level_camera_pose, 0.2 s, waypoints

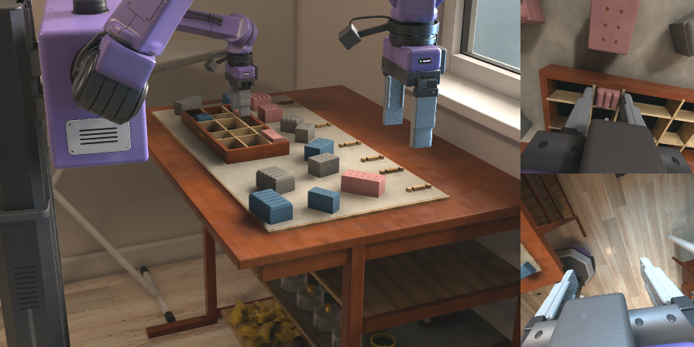R 206 361 1070, 0 100 0, 22 0 -98, 94. L -58 624 2009, 0 100 0, 39 0 -92, 42. Base. Camera 679, 0 37 93, 100 1 0
R552590518500600500522500402094 L486656752500600500539500408042 B500500500

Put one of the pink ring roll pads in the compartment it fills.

L486656752500600500539500408047
